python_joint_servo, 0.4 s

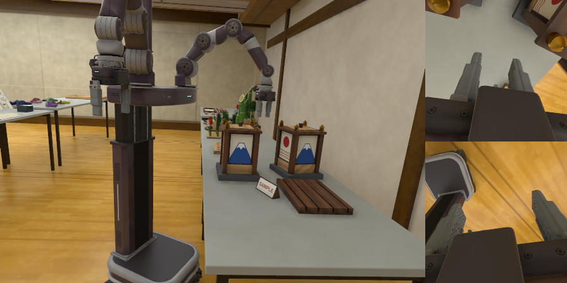R joints 60 26 4 117 0 33 -60, 238 -500 349, 0 0 -100, 0 -100 0, 94. L joints 16 35 18 90 1 37 -61, 473 300 294, 0 -1 -100, -71 -71 1, 39. Torso joints 875. Base. Camera 846 -1058 443, -43 88 -22, 89 45 5
right.servo_j([1.051, 0.461, 0.061, 2.037, 0.001, 0.584, -1.052])
right.gripper.move(0.094)
left.servo_j([0.271, 0.609, 0.323, 1.572, 0.015, 0.640, -1.068])
left.gripper.move(0.039)
torso.move(0.875)
base.move(0.000, 0.000, 0.000)

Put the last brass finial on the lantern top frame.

right.servo_j([1.051, 0.461, 0.061, 2.038, 0.000, 0.583, -1.052])
left.servo_j([0.413, 0.844, 0.281, 1.338, 0.006, 0.668, -1.131])
